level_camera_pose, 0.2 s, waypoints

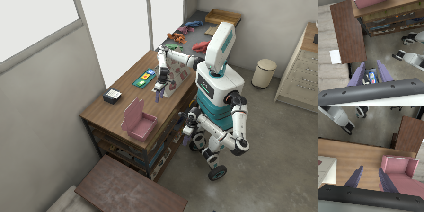R -49 1201 1209, -16 98 -7, -51 -15 -85, 60. L 130 1191 797, -12 99 -5, 52 11 85, 45. Base. Camera 2232, -3 73 68, 100 4 0
R488800552484598493449485415060 L533798449488599495552511585045 B500500500

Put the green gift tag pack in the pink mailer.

R488800552484598493449486415060 L533798449487599495551511585045 B500500447
